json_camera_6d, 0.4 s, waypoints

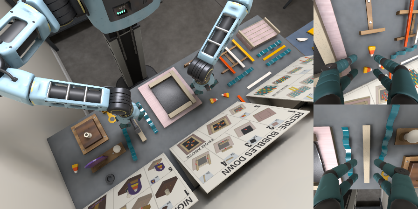R -108 60 661, 1 31 95, -84 51 -16, 35, tips 19 -26 131, 19 25 131, -19 26 131, -19 -26 131. L 226 -86 726, 35 14 92, 84 -49 -25, 35, tips 18 25 131, 19 -26 131, -19 -26 131, -19 26 131. Base. Camera 739, -1 -31 -95
{"right": {"position": [-0.108, 0.060, 0.661], "rotation": [0.536, 0.799, -0.271, -0.844, 0.513, -0.158], "gripper": 0.035, "thumb": [0.019, -0.026, 0.131], "index": [0.019, 0.025, 0.131], "middle": [-0.019, 0.026, 0.131], "ring": [-0.019, -0.026, 0.131]}, "left": {"position": [0.226, -0.086, 0.726], "rotation": [-0.416, -0.862, 0.290, 0.838, -0.487, -0.246], "gripper": 0.035, "thumb": [0.018, 0.025, 0.131], "index": [0.019, -0.026, 0.131], "middle": [-0.019, -0.026, 0.131], "ring": [-0.019, 0.026, 0.131]}, "base": [0.000, 0.000, 0.000]}

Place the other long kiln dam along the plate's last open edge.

{"right": {"position": [-0.110, 0.078, 0.727], "rotation": [0.536, 0.799, -0.271, -0.844, 0.512, -0.159], "gripper": 0.035, "thumb": [0.019, -0.025, 0.131], "index": [0.019, 0.026, 0.131], "middle": [-0.019, 0.026, 0.131], "ring": [-0.019, -0.027, 0.131]}, "left": {"position": [0.226, -0.086, 0.726], "rotation": [-0.416, -0.862, 0.290, 0.838, -0.487, -0.247], "gripper": 0.035, "thumb": [0.018, 0.026, 0.131], "index": [0.019, -0.025, 0.131], "middle": [-0.019, -0.026, 0.131], "ring": [-0.019, 0.026, 0.131]}, "base": [0.000, 0.000, 0.000]}
